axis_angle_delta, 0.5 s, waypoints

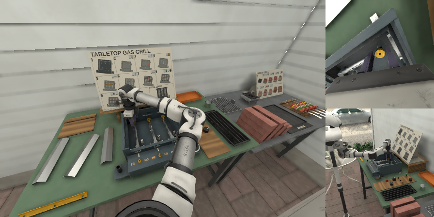R 787 -8 934, 0 0 -100, 93 -36 0, 36. Base. Head -19 38. Camera 252 -28 1437, 75 -25 -62, -32 -95 0

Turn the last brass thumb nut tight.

position: 0.0 0.0 0.0; rotation: -0.01 0.01 1.00 66.6
base: 0.0 0.0 0.0
